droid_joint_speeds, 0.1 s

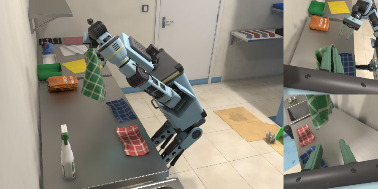R joints 143 66 -78 121 122 -48 -6, 453 -141 1188, 37 82 -43, 91 -40 1, 40. L joints 157 14 -63 38 -53 100 -40, 530 69 1391, 5 -79 -62, -100 0 -9, 2. Torso joints 351. Base. Camera 737 1601 1887, -28 -84 -46, -95 30 3

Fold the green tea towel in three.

[-0.03, -0.03, 0.01, -0.02, -0.05, 0.09, -0.02, 0.73, -0.05, 0.19, -0.02, 0.41, -0.03, -0.25, 0.38, 1.00, 0.000, 0.000, 0.000, 0.00]
